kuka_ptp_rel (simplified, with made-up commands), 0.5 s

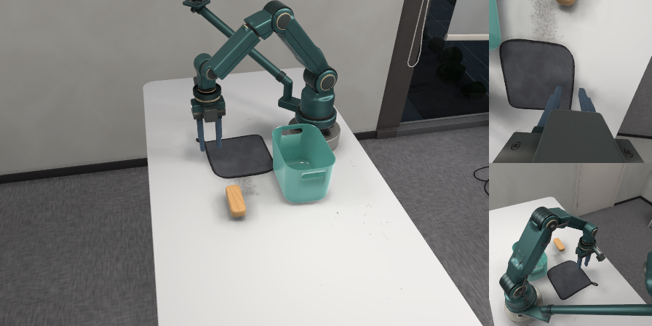R joints 31 31 98 0 51 -78, 237 -188 980, -1 0 -100, 74 -68 -1, 33. Camera 1017 433 1709, -65 -43 -62, -55 83 0

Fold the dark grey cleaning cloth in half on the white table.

PTP_REL {A1 -0.26, A2 4.92, A3 0.77, A4 0.40, A5 -5.05, A6 -0.54}
